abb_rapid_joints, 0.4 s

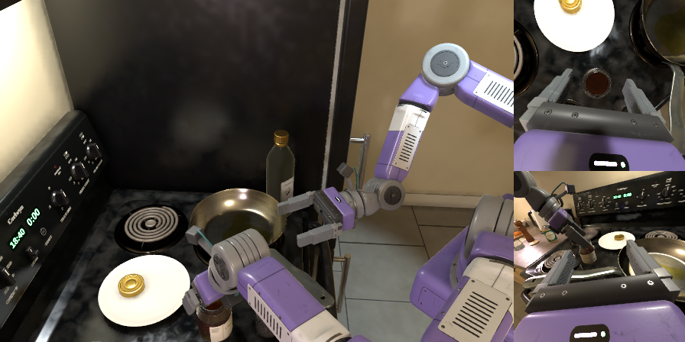R joints -11 72 22 115 -38 -56 152, 389 275 168, 34 94 -8, 94 -34 0, 94. L joints 106 73 94 111 87 -60 1, 390 487 113, 49 -4 -87, -9 -100 0, 92. Torso joints 354. Camera -84 773 786, 62 -53 -58, -65 -76 -1
T_ROB_R: MoveAbsJ [-11.4,71.8,21.7,114.7,-38.5,-55.6,151.6], vmax, fine, tool0;
T_ROB_R: g_MoveTo 94.0;
T_ROB_L: MoveAbsJ [105.9,73.3,94.3,111.3,86.6,-60.1,1.3], vmax, fine, tool0;
T_ROB_L: g_MoveTo 92.0;
Set_torso [354.0];

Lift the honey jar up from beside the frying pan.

T_ROB_R: MoveAbsJ [-11.3,72.0,21.7,114.5,-38.6,-55.7,151.6], vmax, fine, tool0;
T_ROB_L: MoveAbsJ [104.8,77.6,90.1,109.9,81.2,-57.9,1.0], vmax, fine, tool0;
Set_torso [355.2];
